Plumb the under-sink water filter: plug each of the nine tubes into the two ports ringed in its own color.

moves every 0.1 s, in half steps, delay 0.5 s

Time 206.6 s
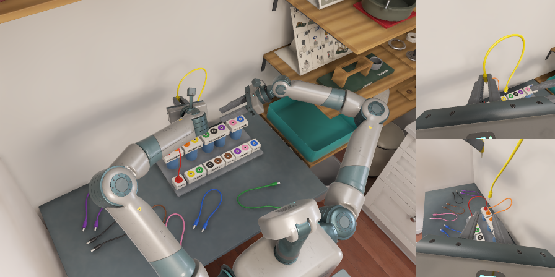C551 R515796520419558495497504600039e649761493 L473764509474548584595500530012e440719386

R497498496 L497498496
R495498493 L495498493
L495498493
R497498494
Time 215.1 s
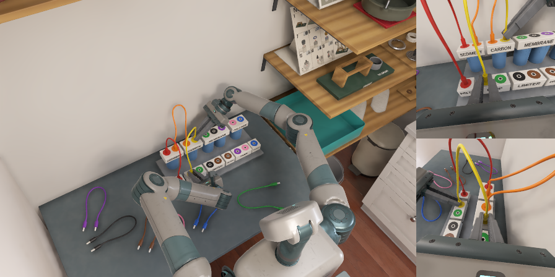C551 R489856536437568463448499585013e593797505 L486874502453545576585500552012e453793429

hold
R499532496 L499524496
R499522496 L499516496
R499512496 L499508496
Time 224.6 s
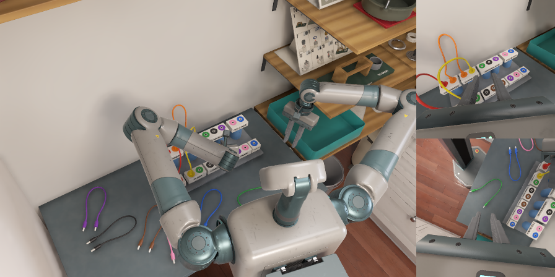C551 R590818501495600494426501567029e674740482 L509831509493569572600501509039e439737452

R448578479528530455500 L495468447484514502500
R454584480526530455500 L507476465488508502500
R466592483522530457500
R476596487520528458500 L507492493
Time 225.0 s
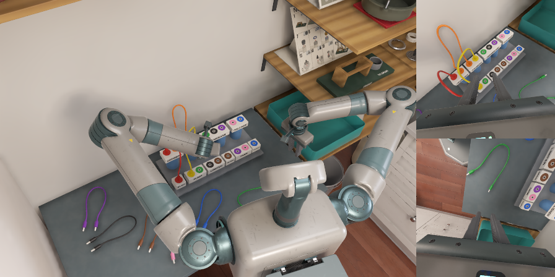C551 R594835502522596515441501581029e655742494 L497825496506585553599501488039e423722434

R485592490515522466500e367602498
R491580491512516473500e402588491
R497558496508510483500e439564490
R501540496503506490500e467546492
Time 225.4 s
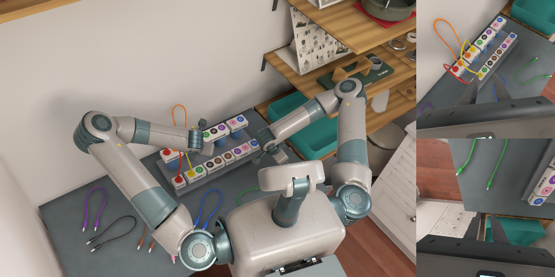C551 R585850498552582524457501590029e616754506 L495819487509590544598500479039e422716429

R502520498e484520496
R502508498e496506499
L502500498
R500496498502500500500
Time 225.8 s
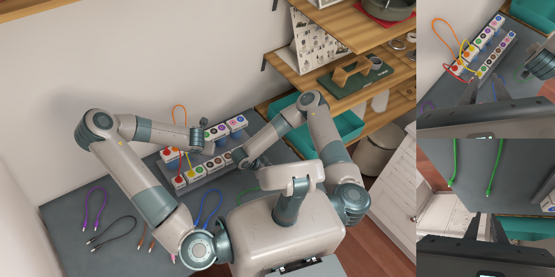C551 R582867497571567522470500596029e596771505 L496819487509590543598500479039e422716429

R500498498
hold
hold
hold
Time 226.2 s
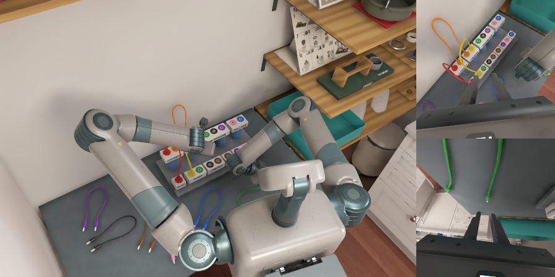C551 R582871497574564521472500596029e594773505 L496819487509590543598500479039e422716429

R504500499 L504498499
hold
R504500501 L504498499
hold
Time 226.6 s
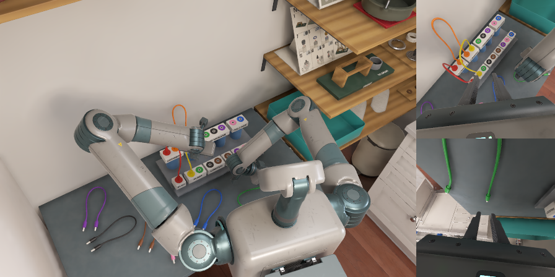C551 R582871497574564522472500596029e594773505 L496819487509590543598500479039e422716429

hold
R502498498
hold
R502504498
R500516498
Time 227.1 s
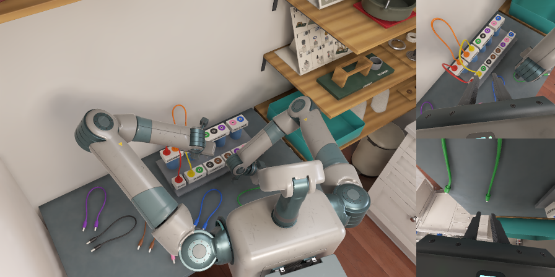C551 R583871497574564522472500596029e594773505 L496819487509590543598500479039e423716429

R500534498
R498552498
R498562498
R500560498
R500548498
R502532498
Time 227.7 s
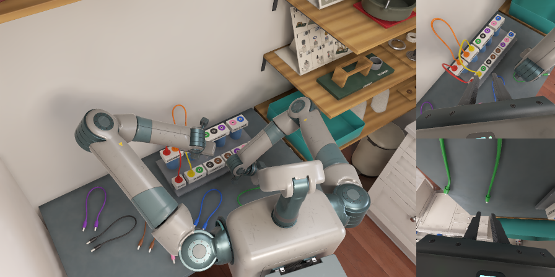C551 R583874497574564522472500596029e594776505 L496819487509590543598500479039e423716429

R500520498
hold
hold
hold
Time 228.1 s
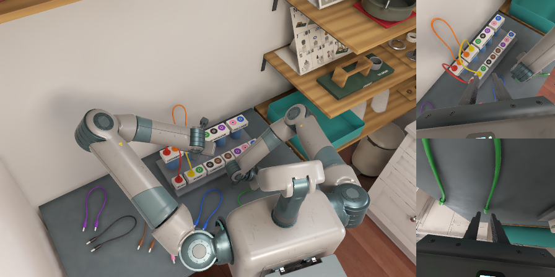C551 R582884497574564522472500596029e592784503 L496819487509590543598500479039e423716429

R502498498500500500471
hold
hold
hold
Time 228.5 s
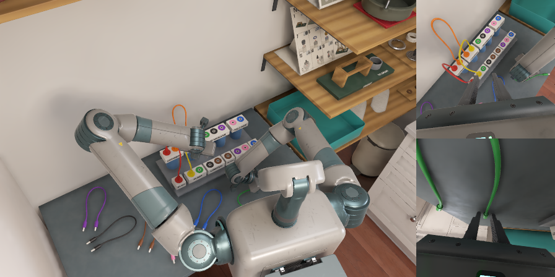C551 R582887497574564522472500596029e591786502 L496819487509590543598500479039e423716429

hold
hold
R500486498
R500472498500500502500
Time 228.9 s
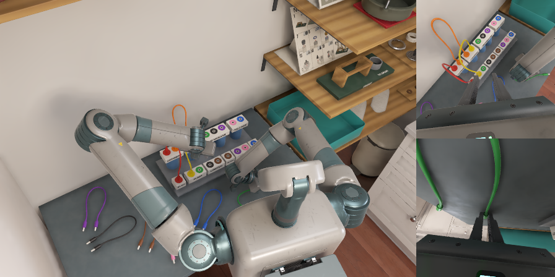C551 R582887497574564522472500596013e591786502 L496819487509590543598500479039e423716429

R500448500497502506500
R500426500496504512500e534432517
R496402499493506521500
R492386501492508531500
R488380500488512541500
R485378504490514547500
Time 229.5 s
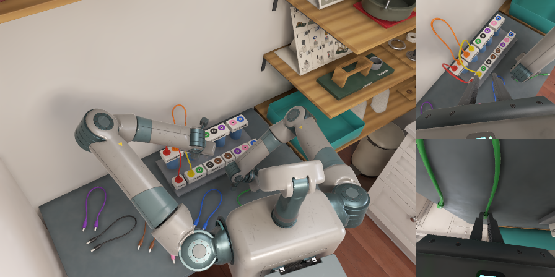C551 R582883497573565521472500596013e593783503 L496819487509590543598500479039e423716429

R479382505489514551500
R475384507489514553500e636418476
R468388510491514555500e633430467
R464390511493514556500
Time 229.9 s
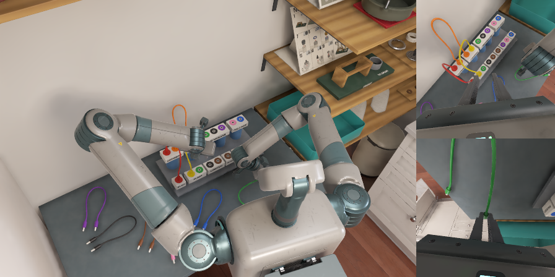C551 R581864498561578515476500597013e608764507 L496819487509590543598500479039e423716429

R458392515492514557500 L499500496502502500500
R451396518494516560500 L497502494504506501500
R443398523496516560500 L493502491508512501500
R436400524498516560500 L489504490512518500500
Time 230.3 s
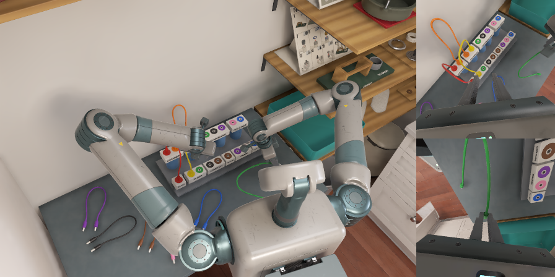C551 R576843499532594505485500599013e633749503 L496819487509590543598500479039e423716429

R426404528498514560500e563504468 L487506488516524498500
R415408533500514561500 L485508488520530499500e441556460
R404416538502514559500 L487510488523536497500e428576448
R398424541502514557500 L489512490525538495500e427580440
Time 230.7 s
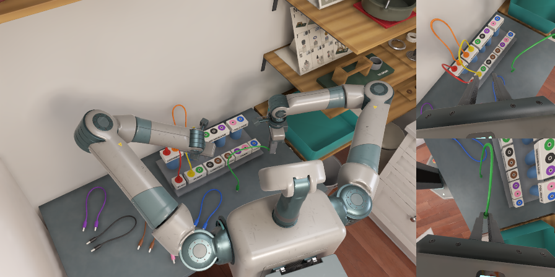C551 R568824503497600500495500600013e654744495 L496819487510589544597501476039e421717428

R391434544503514551500 L493514495527540494500e438572439
R393446544504512543500 L500516498527540492500
R404460540504508531500 L508514503523540491500
R421474532504504519500 L511512506521538491500
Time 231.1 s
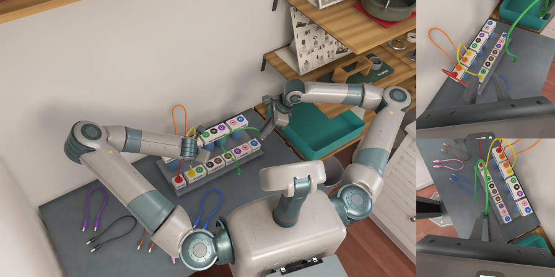C551 R553807509461592502504500600013e663745490 L494821485520583552591504459039e411726421

R443484523 L515508508519534490500
R464490513 L513506506517528490500
R483494504 L514502504513522492500
R494496499 L514502504509518493500
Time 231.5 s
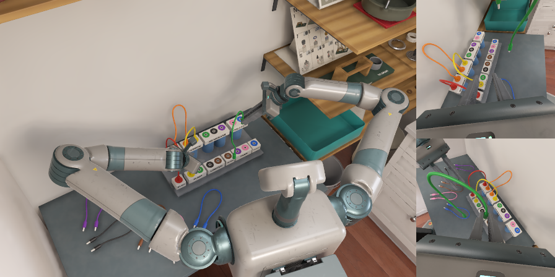C551 R534797517438578507512500599013e659748493 L493824485537573557578508438039e401738411

R500498498 L512502504507514495500
L510502503504508497500
L506500501502504498500
hold
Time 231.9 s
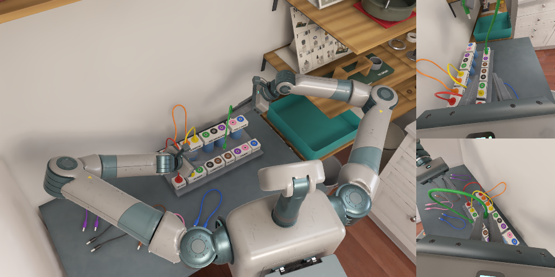C551 R526795521435575508512500599013e653748496 L496825487552565556566511426039e398743407

L500498498
hold
hold
hold
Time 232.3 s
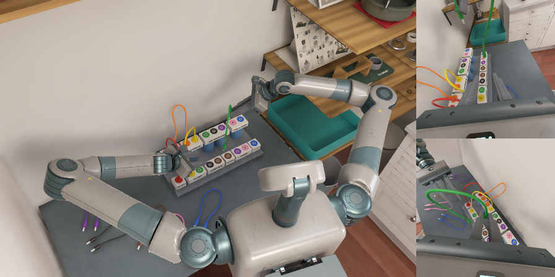C551 R525795521435575508512500599013e653748496 L497826487557561554561512422039e398744407

hold
hold
hold
hold
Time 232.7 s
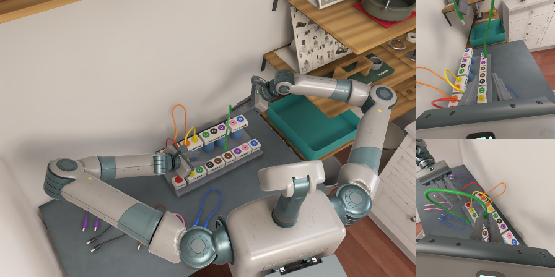C551 R525795521435575508512500599013e653748496 L497826487557561554561512422039e398744407

hold
hold
hold
L510496501
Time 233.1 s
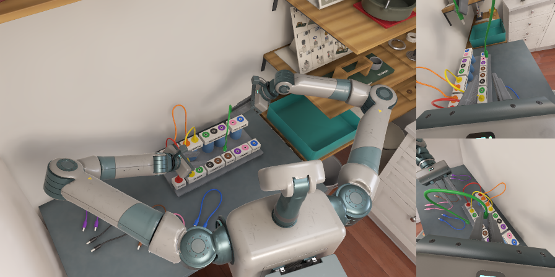C551 R525795521435575508512500599013e653748496 L497826488557561554561512422039e398744407

L521492507
L537486513497500504500
L550484519495500505500
L561480524495498505500
L565482529497498506500
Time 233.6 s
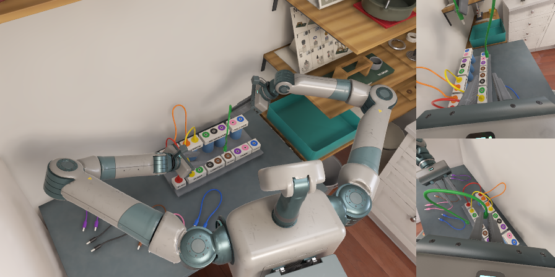C551 R526795521435575508512500599013e653748496 L497826488557561554561512422039e398744408

L564492533497498506500e552484576
L560504534e555494574
L554516535e546512565
L546524534500500500497
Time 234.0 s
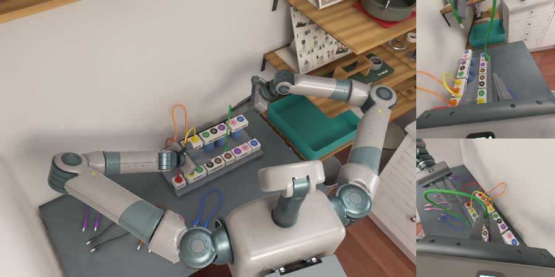C551 R525795521435575508512500599013e652748496 L504824490556564553561512421039e403741417

L536524529
L527522524500500500496
L518516515
L513508508
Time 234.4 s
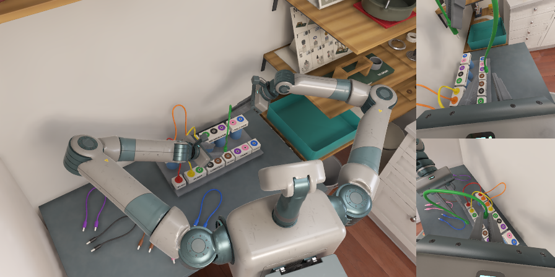C551 R526795521435575508512500599013e652748496 L515823497554566552561512422039e412740429

L508502503
hold
hold
L498498498502500500467
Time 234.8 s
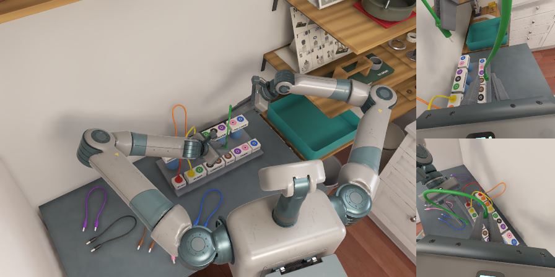C551 R526795521435575508512500599013e653748496 L522828503554567552561512422032e417744436

hold
hold
hold
hold
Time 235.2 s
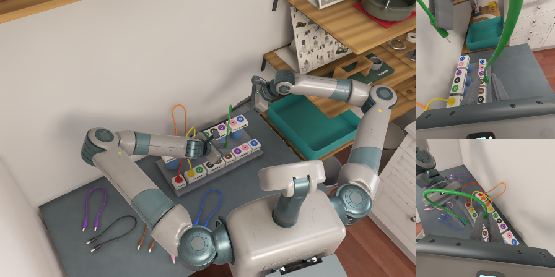C551 R526795521435575508512500599013e653748496 L523829504554566552561512422032e418745437

hold
hold
hold
L499498496
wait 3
R494504503500498500500 L490504499500496500500
R486514512500494500500 L480512501498488498500
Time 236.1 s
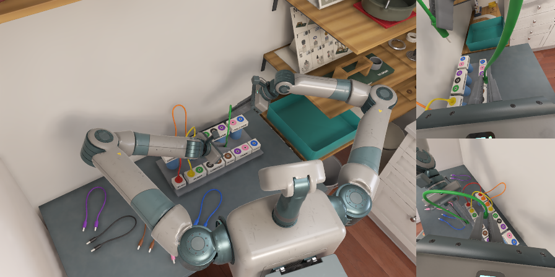C551 R526795521435575508512500599013e653748496 L523829504554566552561513422013e418746437

R470528528500488500500 L463522505498476498500
R458542541500480500500 L453530508496464497500
R449554550500472500500e432550529 L444536511497452496500
R449564552500466500500e419556530 L444538511497446496500
R451568550502462502500 L446540509497442494500
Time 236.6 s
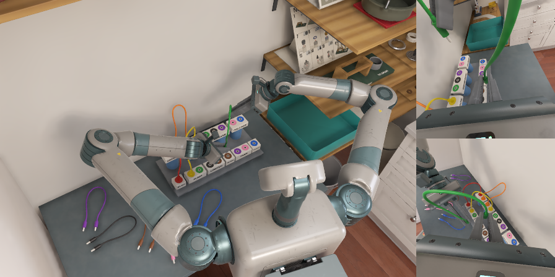C551 R525795521435575508512500599013e651749497 L522829504553566553562512423013e416747436

R455570547502460502500 L453540508499440494500e515580510
R460574541502460500500 L457544506499440494500
R463580537502460500500 L459546507499440496500
R467588534502460500500 L459550505499440496500
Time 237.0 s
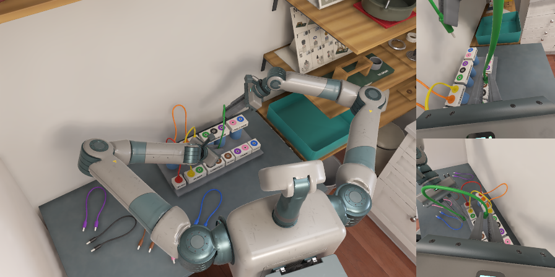C551 R518804529435576498497500600013e640757502 L513835505541567562579509439013e413761433

R470594530502462500500 L463554503499440494500e545576526
R477596523502470500500 L467562502501444494500e547574524
R484596516502478498500 L471564502501450496500
R490586511502486498500 L478568501500466498500
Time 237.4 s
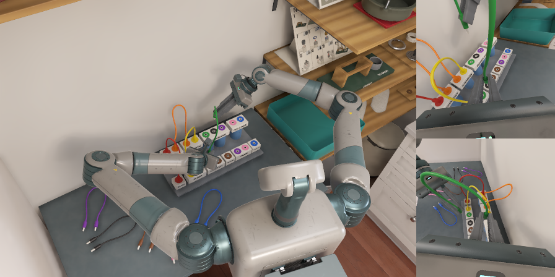C551 R510817538437575481472501596013e622769505 L504843507518567572596505472013e416775435

R495570505 L486564500500480498500
R498550502 L492552499
R500532498e476512495 L498536498e506520497
R502516498 L500518498
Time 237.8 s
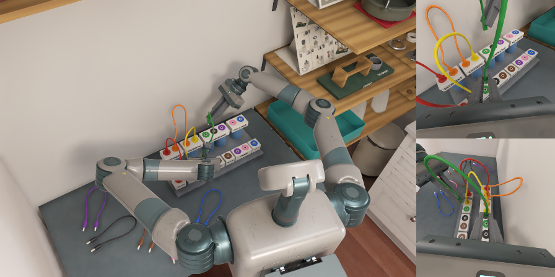C551 R504835544442575467451500587013e602779505 L498854509494567574600501508013e424789439

R502504498
hold
R501496496 L500498498
hold
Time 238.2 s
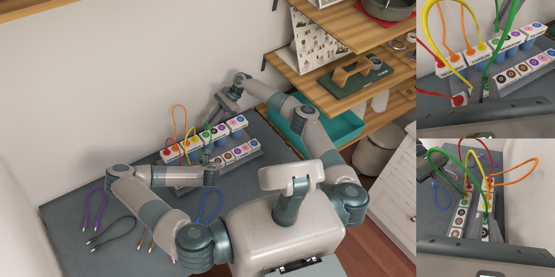C551 R503847545444575465447500585013e595784503 L495865509485567572598500520013e427797439

hold
hold
hold
R503496494 L502498498
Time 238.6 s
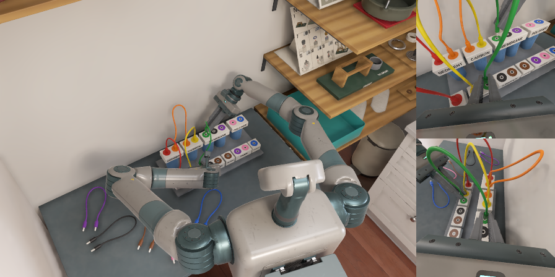C551 R503849545444576466447500585013e595784503 L495867509485568572598500520013e427797439

hold
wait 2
R501500496 L500502498
R498506498 L503506496
R498510498 L503510496
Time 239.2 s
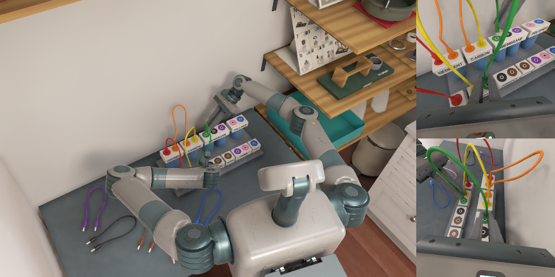C551 R503849545444576466447500585013e596784503 L495867509485568572598500520013e427797439

R500510498 L500512498
R501510496 L500512498
R501510496 L500512498
R501510496 L500510498
R503508496 L500508498
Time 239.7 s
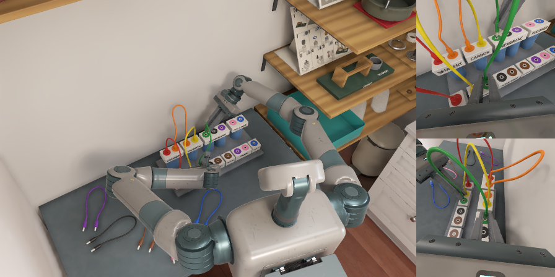C551 R503850545444576465447500585013e595785503 L495868509485568572598500520013e427798439

hold
R503506496 L500506498
hold
hold
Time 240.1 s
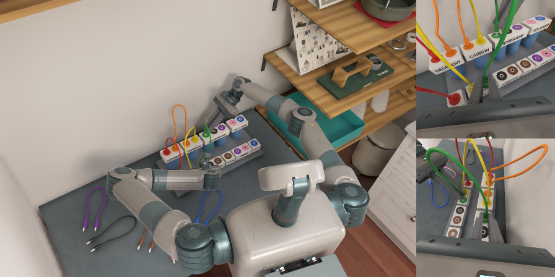C551 R503852545444576465447500585013e594786503 L495870509485567572598500520013e427800438

R503514496 L500514498
R503522496 L500520498
R503528496 L500526498
R503534496 L500532498e506508501
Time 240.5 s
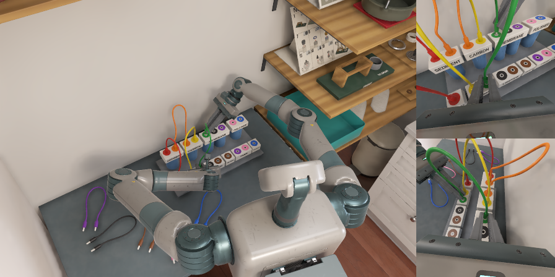C551 R503852545444575466448500585013e593786503 L495870509485567573598500520013e428800438

R503534496 L500530498
R501538496 L500536498
R501542496 L500540498
R501546496 L500544498
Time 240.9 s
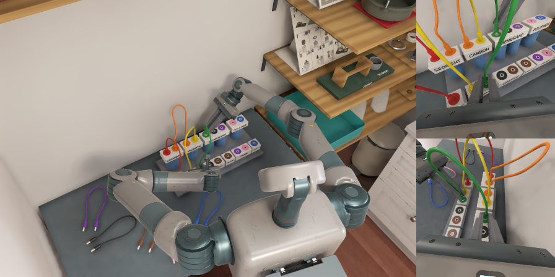C551 R503853545443575466448499585013e593787502 L495871509485566573598500520013e428801437

R500548498 L500546498
R502548498 L500548498
hold
hold
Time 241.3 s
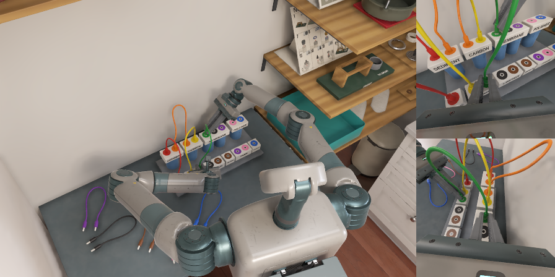C551 R503854545442574466448499585013e591788502 L495872509484565574598500521013e428801438

hold
hold
R502530498 L501526496
R503518496 L501518496
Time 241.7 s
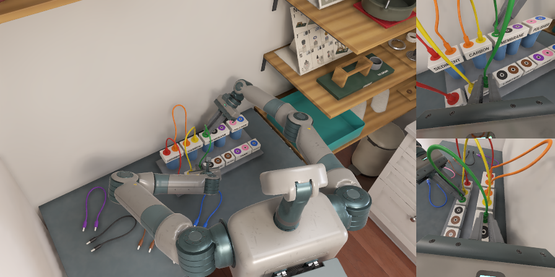C551 R502855545441573465448498585013e589789501 L495872509484564575598500521013e429802437

R503508496 L501508496
R503498496 L501500496
R503494496 L501494496
R503490496 L501490496
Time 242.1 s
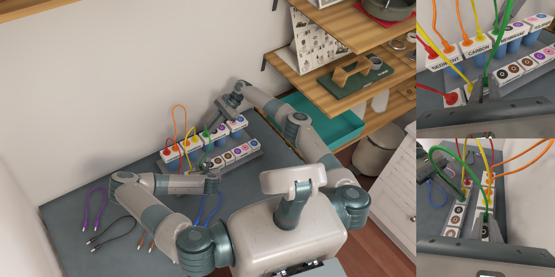C551 R502855545442573465448499585013e589789501 L495873509484565575598500520013e429803437

hold
hold
hold
R503494496502502500510 L501494496502500500510
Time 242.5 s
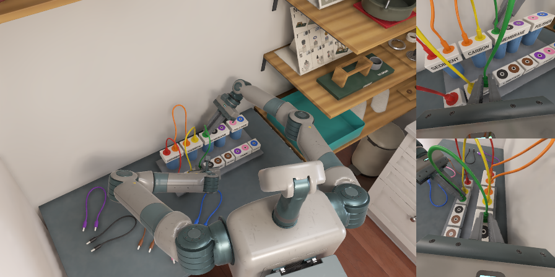C551 R502855545444575465447500585013e592789502 L495874509485567572598500520013e428802437

R503496496 L501496496
hold
R504502497500500500500 L501496494
R510492501 L504488486e501490506
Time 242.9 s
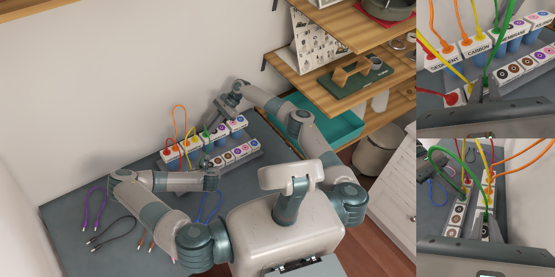C551 R502855545445576465447500585013e593788502 L495874509486568572598500520013e428801437

R517476506 L505478476
R528442514500504500500e523466511 L509450461494502499500
R536412517500510500500 L509426447488506498500
R534384517500520502500 L496408439478514497500
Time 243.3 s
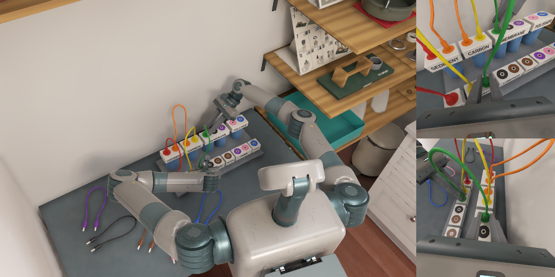C551 R503855545444576466448500585023e594788502 L495873509486567573598500520023e428802437

R531370512500530502517 L474410436468522498508e431390475
R526362503499538504500e604434508 L441428432460526497500e410378446
R526364489497542504500e609430500 L417454426456528498500e404382421
R531378468497544506500e618434492 L405474425454530498500e411394407
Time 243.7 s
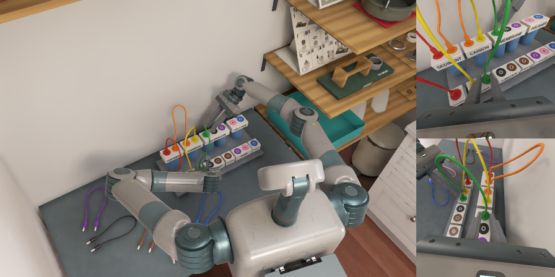C551 R507846548443576467450500587023e599783504 L496866503487570571598500519023e425797438

R539390447497546506500 L403484428452530500500e432406416
R554412427499546506500 L402488430449532503500
R564426414499544506500 L404490431447532507500
R581442410497542506500 L404492431446534509500
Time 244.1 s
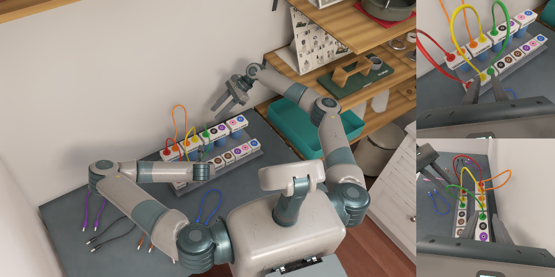C551 R512822549436575481470499595040e619771506 L488853491497584555600501504031e411777429

R594448414497538504500 L404494431446534511500
R610452420497530504500e622462434 L402496432446534515500
R619454427500520502500 L400496432445536519500
R628458432 L400498432446536523500
